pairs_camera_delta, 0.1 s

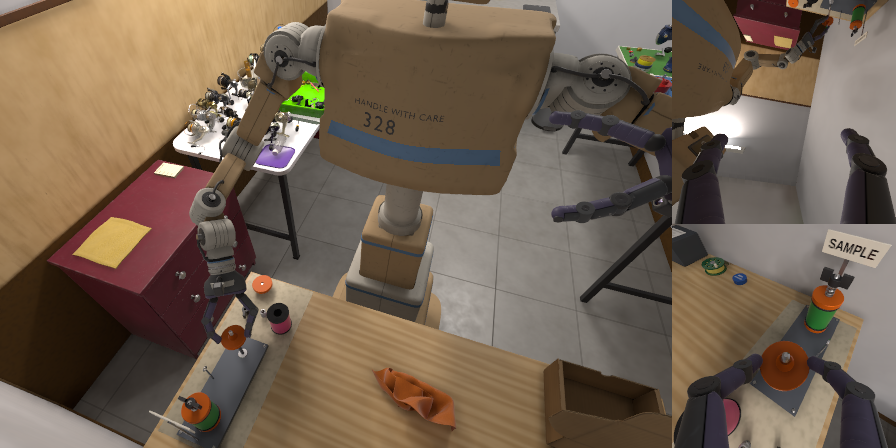R -239 256 798, 15 99 5, -98 15 -11, 51, tips 0 -33 146, 0 34 146. L 272 -74 409, -92 -9 38, -27 85 -46, 126, tips 0 75 146, 0 -74 147. Base. Camera 886, -2 -66 -75

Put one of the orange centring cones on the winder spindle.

R: position x=+1 y=+27 z=+30 rotation rx=+0.0 ry=+0.0 rz=+0.2 grip=-15 thumb thumb_x=+0 thumb_y=+28 thumb_z=-9 index index_x=+0 index_y=-42 index_z=-16 | L: position x=+0 y=+0 z=+0
